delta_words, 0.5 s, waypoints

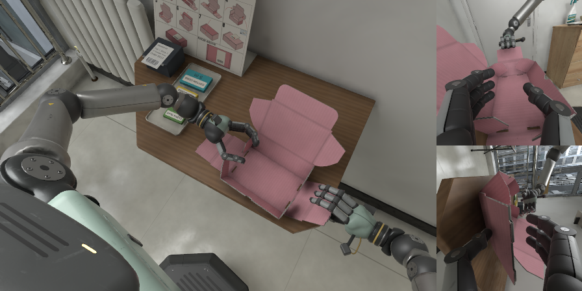R 238 828 252, -76 22 61, -18 -98 13, 60, tips 0 -40 144, 23 38 146, 0 38 146, -23 38 146. L 42 805 406, 78 18 -59, -62 23 -75, 50, tips 0 34 145, 23 -34 146, 0 -34 146, -23 -34 146. Base. Camera 913, -5 88 47, 100 6 0

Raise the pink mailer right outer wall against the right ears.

R right 16 up 17 near 18 tipnear 8 ccw 1 tipright 10 open 1t500500500i500501500m500501500r500500500 L left 63 down 15 away 51 tipnear 4 ccw 1 tipleft 8 open 43t500524500i500478500m500477500r500478500 B500500500
